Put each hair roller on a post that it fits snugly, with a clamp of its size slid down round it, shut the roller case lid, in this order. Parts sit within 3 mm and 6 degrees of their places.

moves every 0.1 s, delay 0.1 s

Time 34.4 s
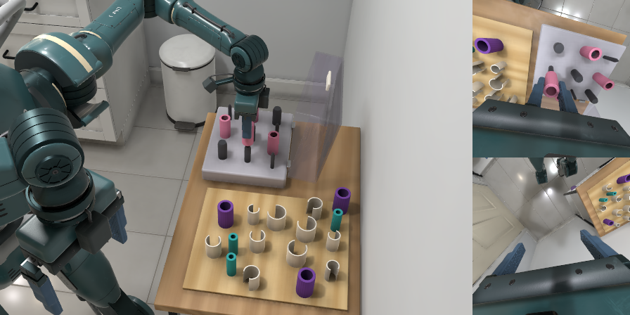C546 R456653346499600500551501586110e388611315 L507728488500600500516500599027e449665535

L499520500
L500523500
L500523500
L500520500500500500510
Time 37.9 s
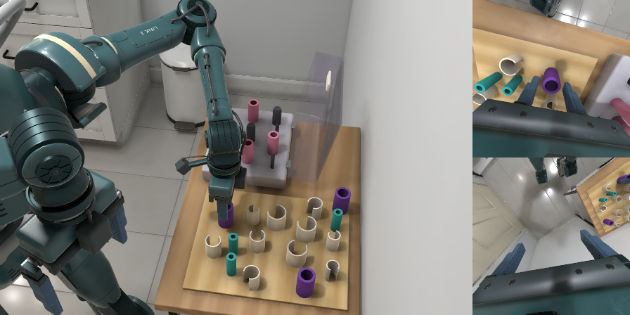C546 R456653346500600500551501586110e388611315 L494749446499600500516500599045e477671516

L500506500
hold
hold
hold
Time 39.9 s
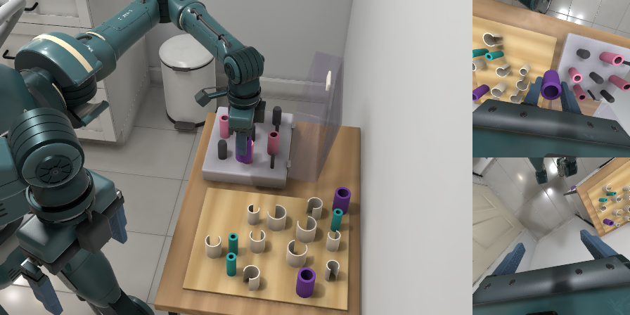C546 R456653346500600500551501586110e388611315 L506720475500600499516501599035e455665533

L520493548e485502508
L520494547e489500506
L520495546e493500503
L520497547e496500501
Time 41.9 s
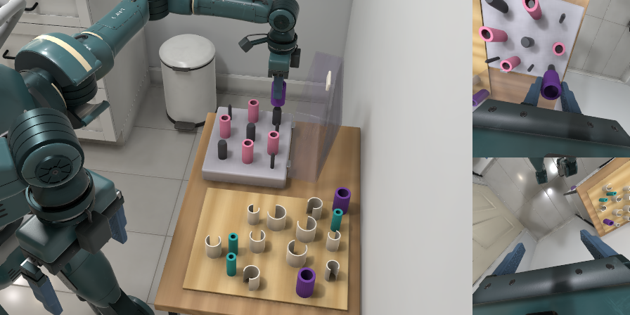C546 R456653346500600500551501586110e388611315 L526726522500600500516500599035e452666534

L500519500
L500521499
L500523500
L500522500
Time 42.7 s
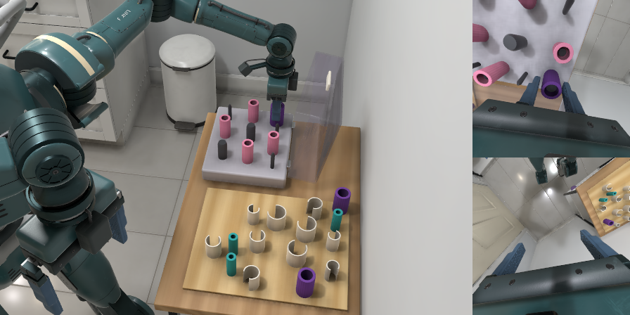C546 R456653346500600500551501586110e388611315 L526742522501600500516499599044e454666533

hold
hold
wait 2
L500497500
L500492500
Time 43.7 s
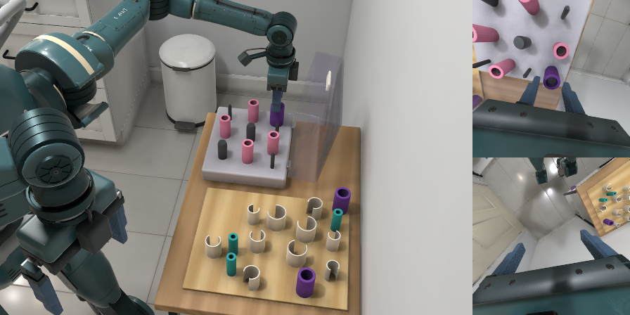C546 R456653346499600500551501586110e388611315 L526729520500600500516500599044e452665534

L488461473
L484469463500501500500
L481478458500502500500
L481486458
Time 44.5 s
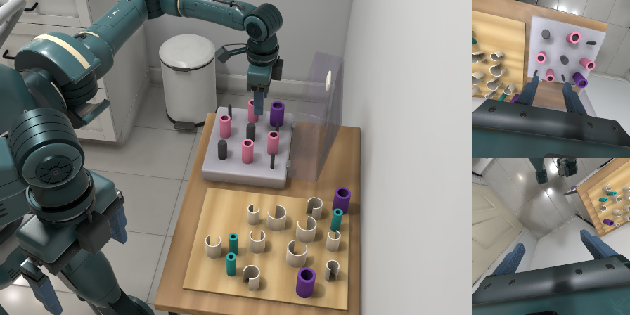C546 R456653346499600500551501586110e388611315 L514712494501600501519499598048e450666535

L500487493
L502478489
L505475477500501500500
L508477465
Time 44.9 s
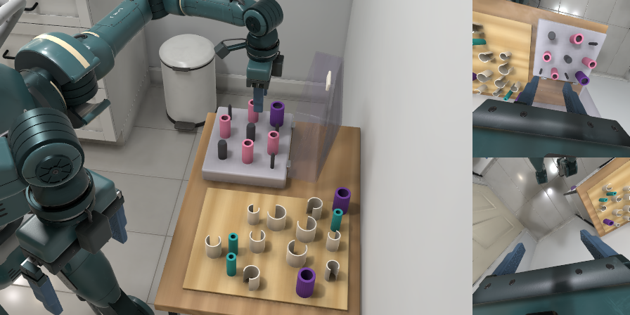C546 R456653346500600500551501586110e388611315 L515704488501600500520500598048e455665533

L512482457
L515487455500501501500
L523489459
L531490463e535492468
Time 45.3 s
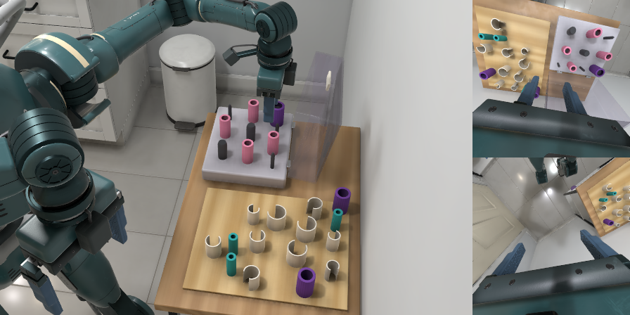C546 R456653346500600500551501586110e388611315 L522697469500600501521499598048e472664522

L538493471499501500500
L544494479
L547500486
L547506490
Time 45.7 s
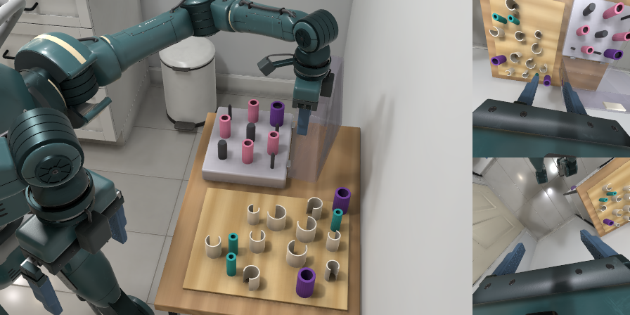C546 R456653346500600500551501586110e388611315 L543695459499600500522500598048e486661507

L543518493500501499500
L537530495
L527541497
L520547498500501499500
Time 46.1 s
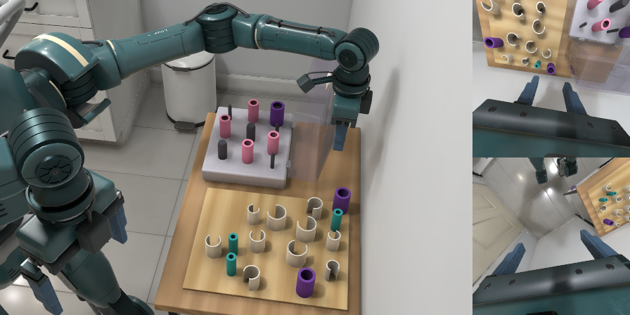C546 R456653346500600500551501586110e388611315 L556706456499600500523500597048e492663495

L513550500
L508551500e501515496
L505549501
L503545501500501499500
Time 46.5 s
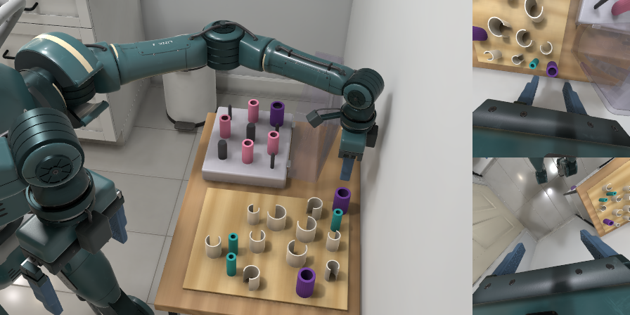C546 R456653346500600500551501586110e388611315 L560728455500600500523500597048e494670491

L501536501
L500526500
L500515500
L500507500
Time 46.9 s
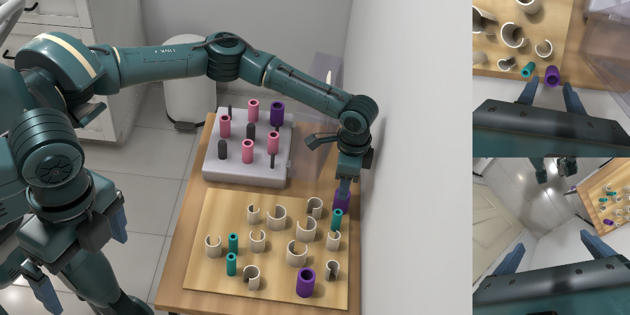C546 R456653346500600500551501586110e388611315 L560740456500600500524500597048e494675490

L500502500
hold
hold
L501508502
L501516502
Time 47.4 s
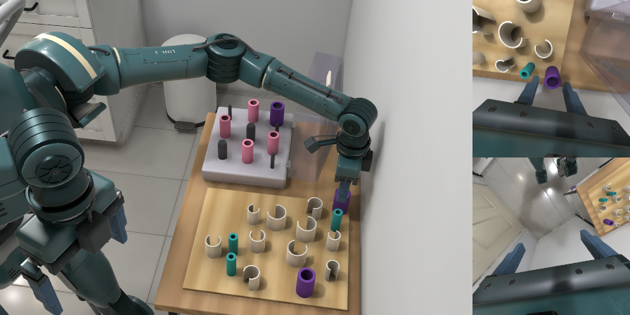C546 R456653346500600500551501586110e388611315 L560741456500600500524500597048e494676490

L501519501
L501518500500500500480
L500512500
L500506500
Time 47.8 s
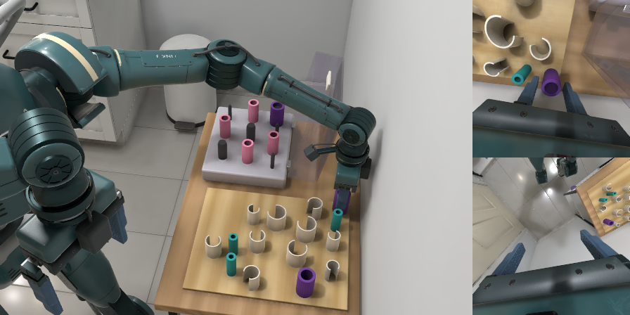C546 R456653346500600500551501586110e388611315 L561749456500600500524500597042e494679488

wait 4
L500502500500500500490
hold
hold
L500499500
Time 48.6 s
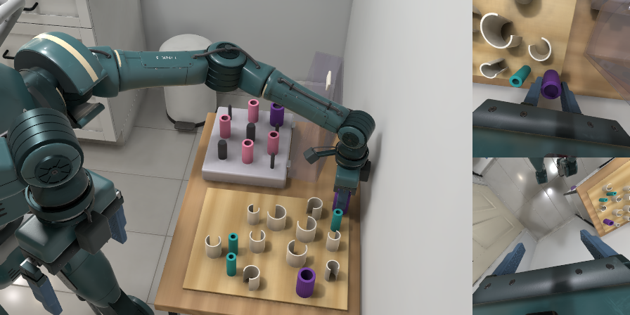C546 R456653346500600500551501586110e388611315 L561749456500600500524500597035e494679488

L500493500
L500480500
L500466500e501483506
L500455500
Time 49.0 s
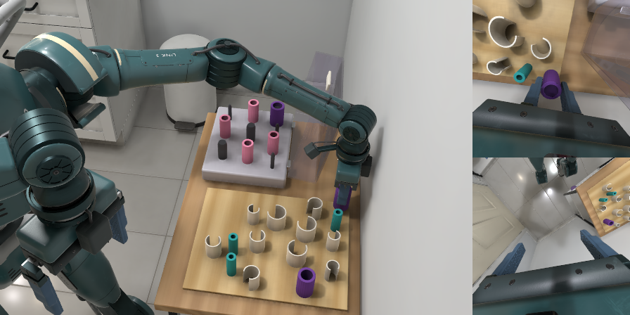C546 R456653346499600500551501586110e388611315 L561741456501600500524500597035e494675490

L499449500500499501500
L499446500500498501500
L498446500
L491451501500499500500
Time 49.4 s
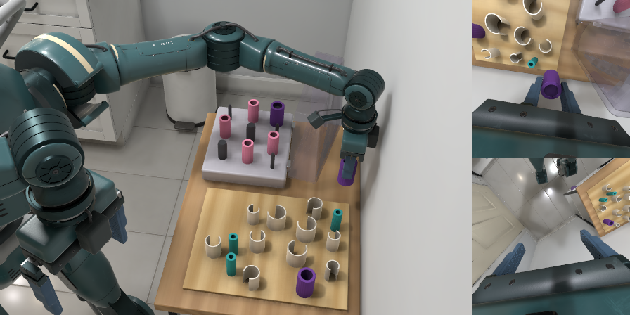C546 R456653346499600500551501586110e388611315 L560718456500600500522500597035e494667492

L483456503
L470469505500499500500e486489527
L458482507
L451493510501499501500
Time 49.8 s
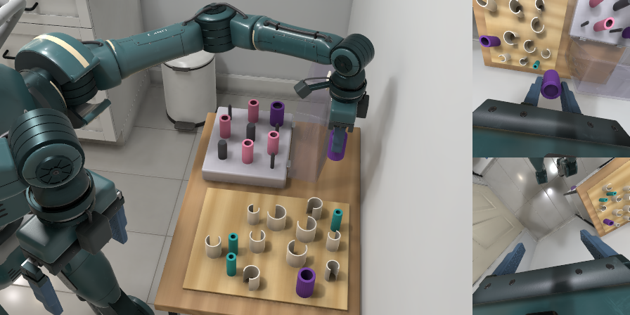C546 R456653346499600500551501586110e388611315 L548704458501600500521500598035e488663503

L448498512500498501500
L449500518
L453501525500499501500
L460502534500499501500
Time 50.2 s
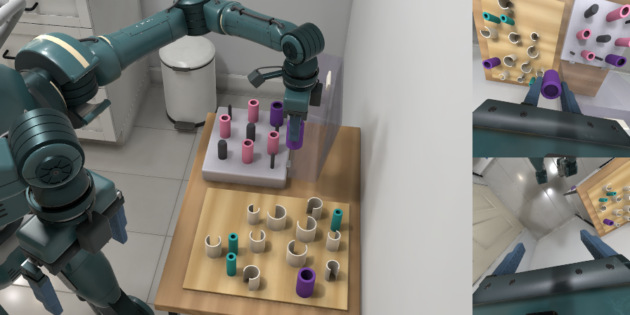C546 R456653346499600500551501586110e388611315 L526703466501600500519500598035e475664520

L466502541500499501500
L474503547500499501500
L480505550500499501500
L485509550500499501500
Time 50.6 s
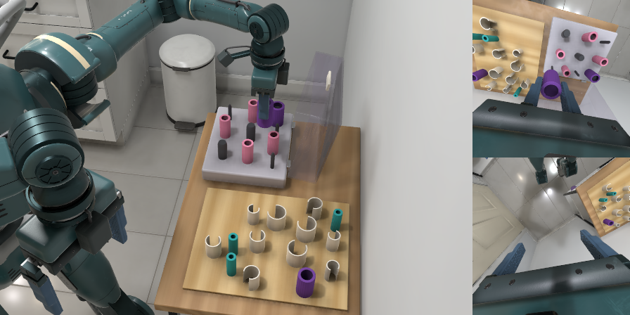C546 R456653346499600500551501586110e388611315 L513705489500600500517500598035e456665532

Re500500499 L488515548500498501500e464504515
L490524542e469505510
L493531531
L496531519
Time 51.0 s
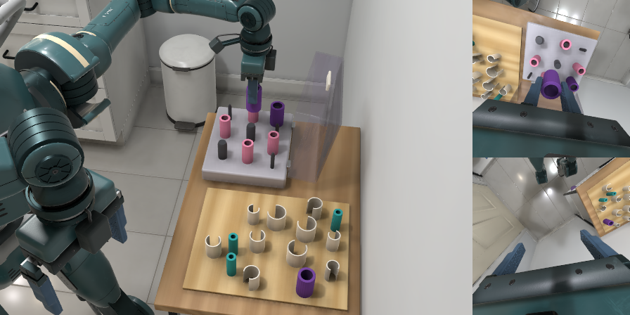C546 R456653346500600500551501586110e388611315 L510715504500600499516501599035e442666537

L498525509
L499516503
L500508500
L500504499
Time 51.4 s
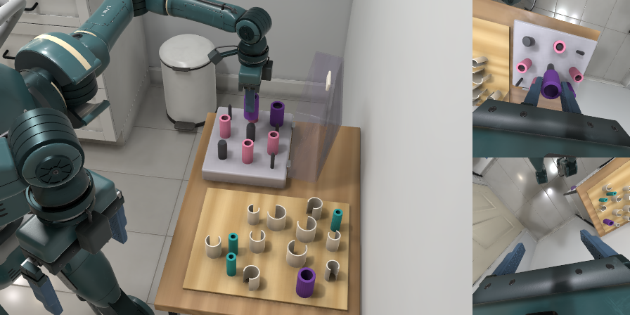C546 R456653346500600500551501586110e389611315 L509722506500600500516500599035e441666538

hold
L500501500
hold
hold
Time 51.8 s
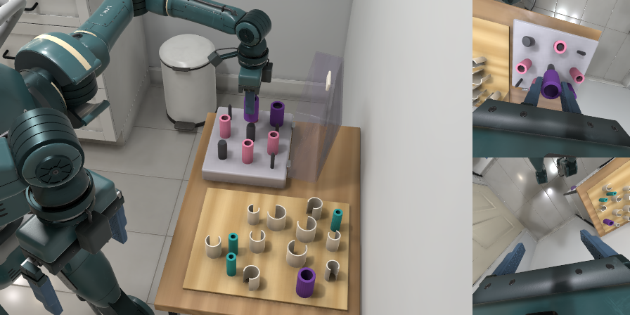C546 R456653346499600500551501586110e389611315 L509723506500600500516500599035e441666538

hold
L500507500
L500514500500500499500
L501517500
L500518500
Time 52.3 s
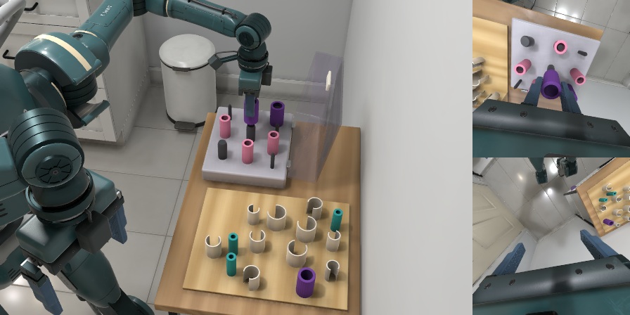C546 R456653346499600500551501586110e389611315 L509727506500600500516500599035e441665538

L500521499
L500523499
L500523500
L500520501500500500510e503502500
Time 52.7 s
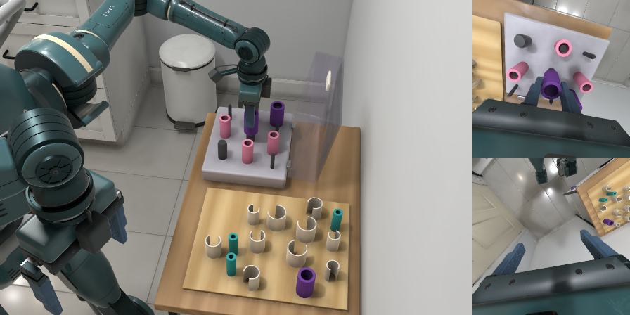C546 R456653346500600500551501586110e389611315 L509737506500600500516500599035e443665537

L500513500500500500509e502503500
L500506500
L500502500
hold
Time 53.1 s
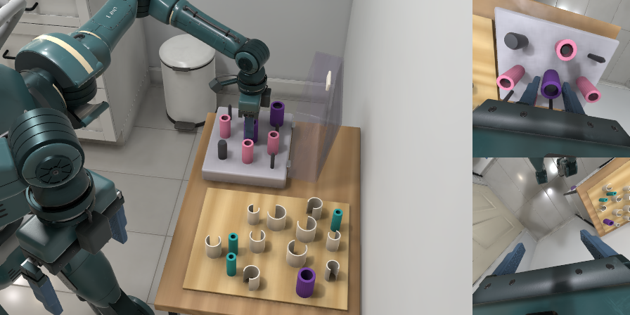C546 R456653346500600500551501586110e389611315 L509742506500600500516500599044e443666537

hold
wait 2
L500497500
L500493500
L500483499
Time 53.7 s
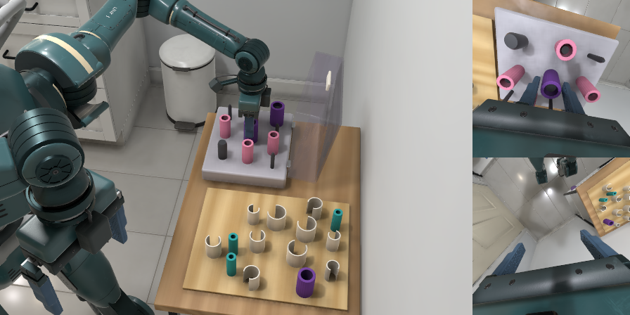C546 R456653346499600500551501586110e389611315 L509740506500600500516500599044e443666537

L500473497
L501472490
L502477480500500500489
L504487466
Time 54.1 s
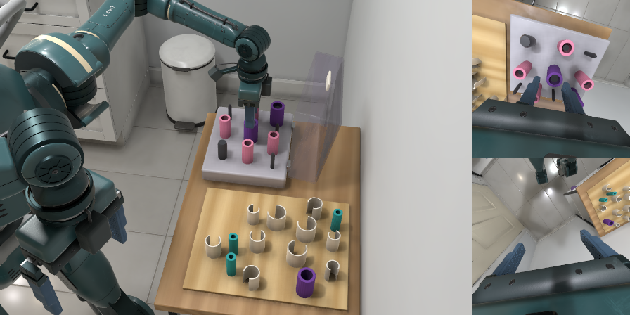C546 R456653346499600500551501586110e389611315 L510728500501600499516500599034e443665537

L505497455
L506503449
L507504448
L510505449
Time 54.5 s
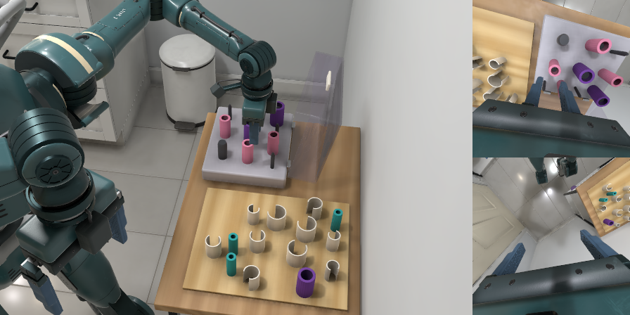C546 R456653346500600500551501586110e389611315 L513729477500600500516500599033e457666532

L514506451
L521507454
L527507457e541501467
L534507462e538499465
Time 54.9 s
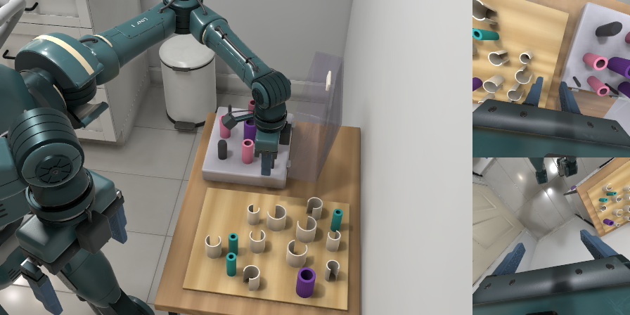C546 R456653346500600500551501586110e389611315 L521732460500600500516500599033e475667519

L540508468
L545508475
L547508480500500500500
L546509483
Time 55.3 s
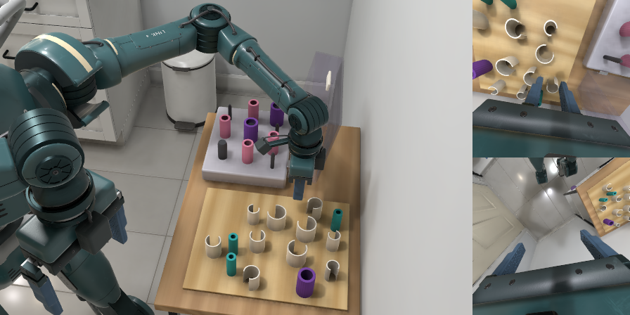C546 R456653346500600500551501586110e389611315 L540735448499600500515500599033e489669502

L543509486
L534509489
L523510493
L513507497
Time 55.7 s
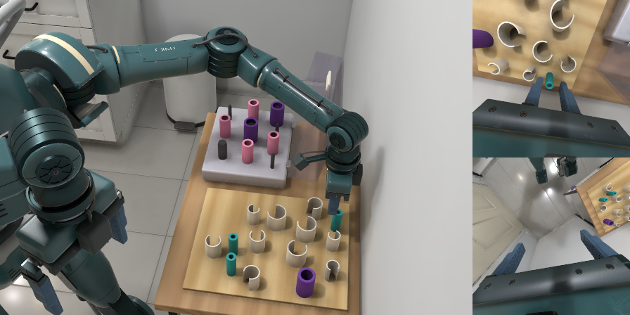C546 R456653346500600500551501586110e388611315 L555740442500600500516500599033e495672487

L506504500
L502502501
hold
hold
L501508501e501500498
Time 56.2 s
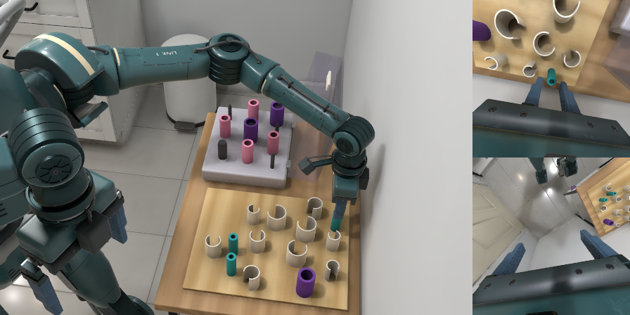C546 R456653346500600500551501586110e389611315 L556741442500600500516500599033e496673486

L502516501e501503495
L502520501
L500519500500500500480
L499514500
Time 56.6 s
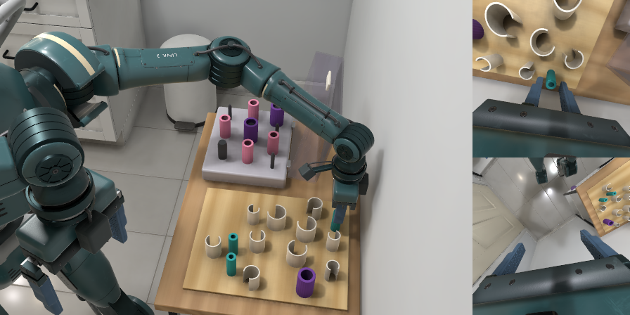C546 R456653346500600500551501586110e389611315 L557747443500600500516500599032e496675483

L500506500
hold
hold
hold
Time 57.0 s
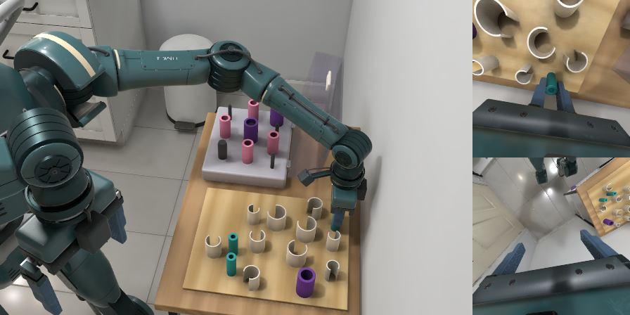C546 R456653346500600500551501586110e389611315 L557749443500600500516500599020e496676483

L500500500500500500490
L500495501
L499481501
L497467502
L492457504
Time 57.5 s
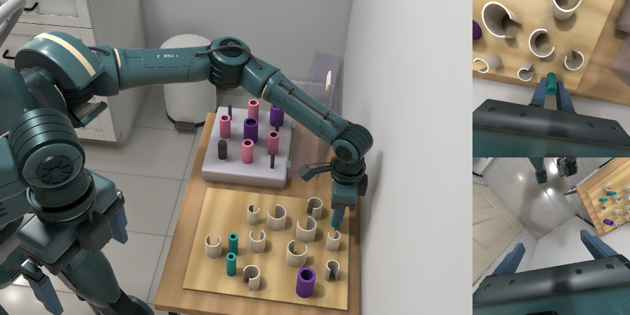C546 R456653346499600500551501586110e389611315 L556742443500600500516500599020e495672486

L487452507
L480455511e490480527
L472460515
L464471519
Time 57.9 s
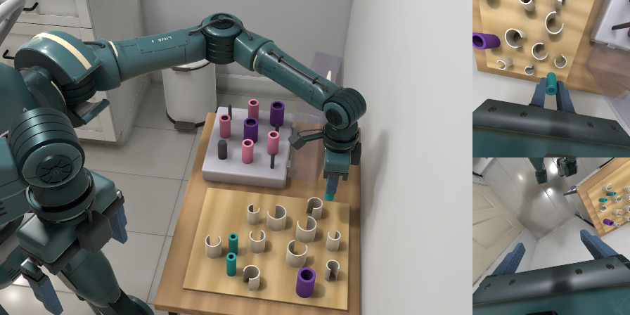C546 R456653346499600500551501586110e389610315 L547722448501600500516500599020e491664498

L459480524
L457488529
L457493532
L461495536
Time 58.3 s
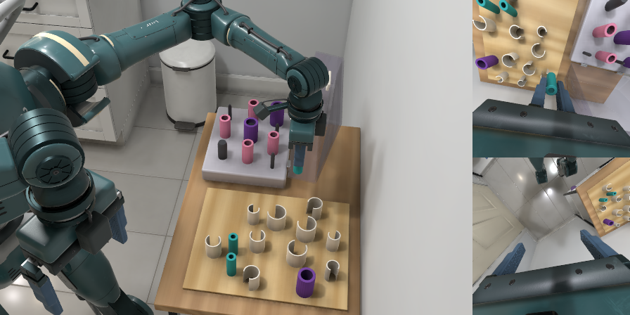C546 R456653346499600500551501586110e389610315 L529716460501600500516500599020e478664516

L464496540
L468497544e458506532
L471498546e457508528
L474498548e456508524
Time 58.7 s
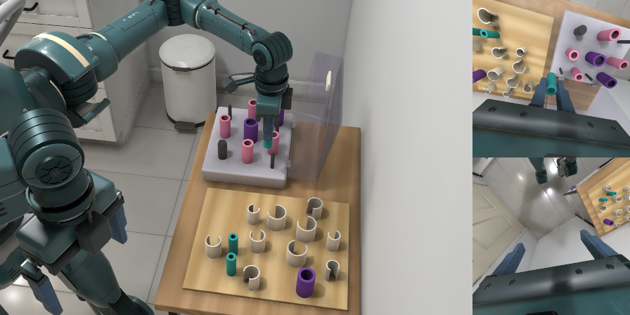C546 R456653346499600500551501586110e389611315 L515714478500600500516500599020e460666530

Re499497500 L477497549e456507520
L479498549e458506516
L480500549e458505513
L480502550e461507509
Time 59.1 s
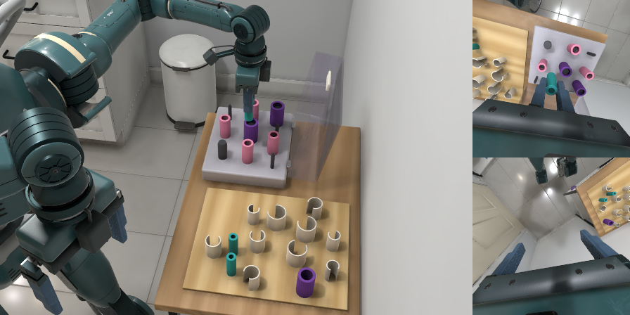C546 R456653346499600500551501586110e388611315 L506714500500600500516500599020e441669538

L481503550
L482508547
L484513542
L489516530
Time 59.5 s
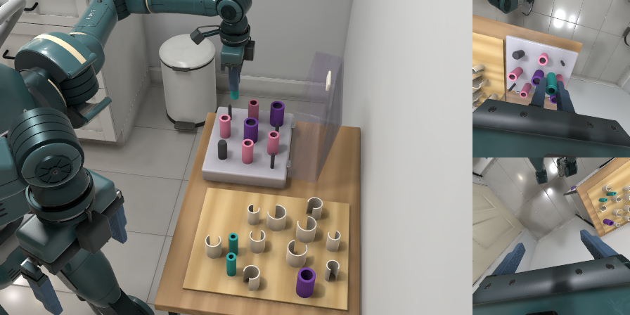C546 R456653346500600500551501586110e388611315 L498717521500600500516500599020e425671540

L494516517e489503500
L497512508e494503500
L499507502e497502500
L500504500
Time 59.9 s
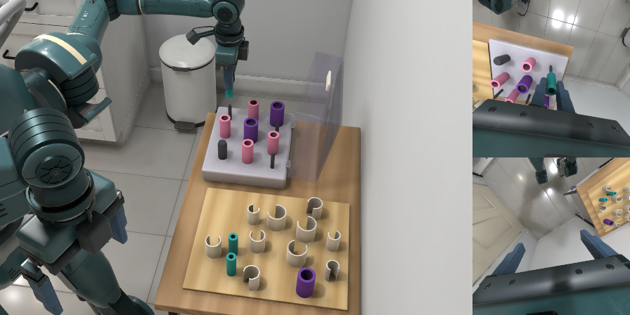C546 R456653346499600500551501586110e388611315 L496722526500600500516500599020e422672540

hold
L500501500
hold
hold
hold
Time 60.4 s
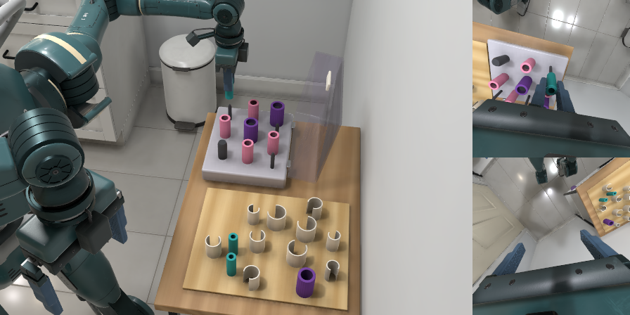C546 R456653346500600500551501586110e388611315 L496723526500600500516500599020e422672540

L501507499
L501514499
L500517500
L500517500
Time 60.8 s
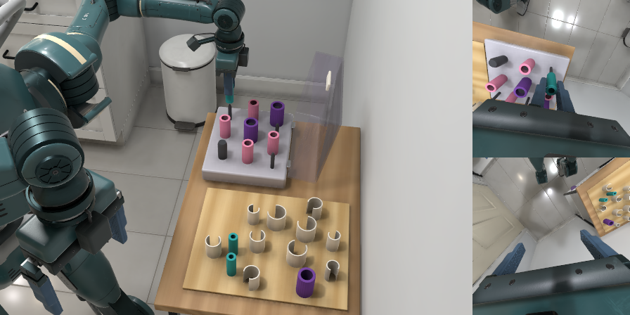C546 R456653346499600500551501586110e388611315 L496728525500600500516500599020e422672540

L500520500
L500523500e500504500
L500523500e500505500
L500520500499500500510e501503500
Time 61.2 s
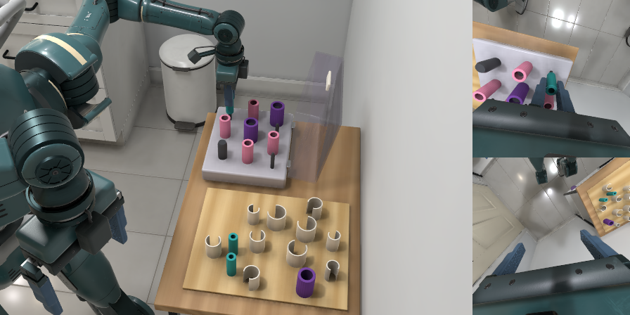C546 R456653346499600500551501586110e388611315 L496738525500600500516500599020e423673540

L500513500e500500500
L500507500500500500500e500500500
L500503500e499500500
Le500500500
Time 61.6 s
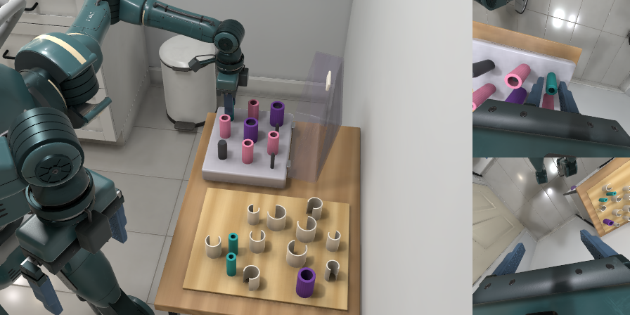C546 R456653346499600500551501586110e388611315 L496742525500600499516500599030e423673540

hold
hold
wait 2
L500497500
L500493500
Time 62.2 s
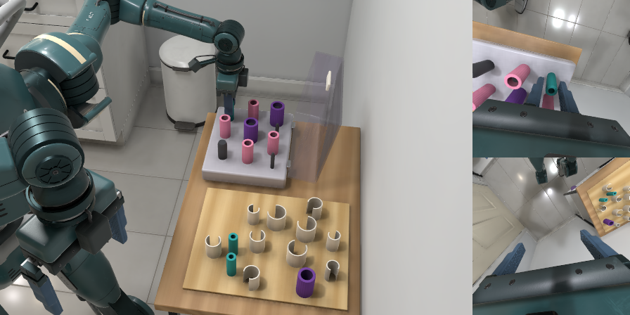C546 R456653346499600500551501586110e388611315 L496741525500600500516500599030e423673540

L500483499
L500474497
L500473490e500500500
L501477480500500500503e504501500
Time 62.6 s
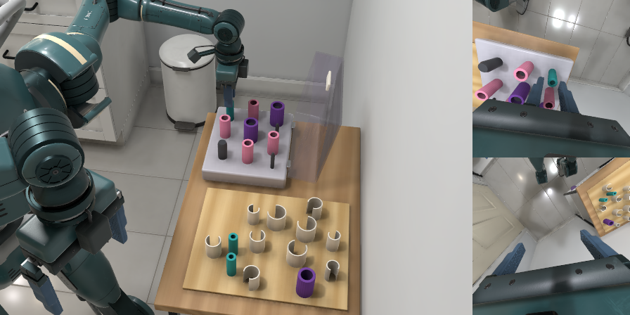C546 R456653346500600500551501586110e388611315 L496730522501600499516500599030e422672540

L503487466e511499500
L504496454e520499499
L504502450e525499498
L504503449500500500500e528499497
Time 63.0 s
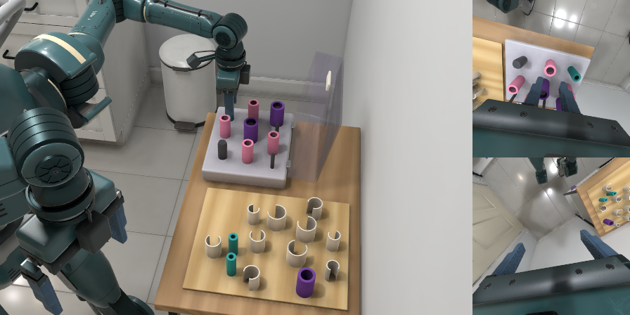C546 R456653346499600500551501586110e388611315 L498729502500600500516500599033e430672540

L504503448
L504503448
L503504448
L503504448
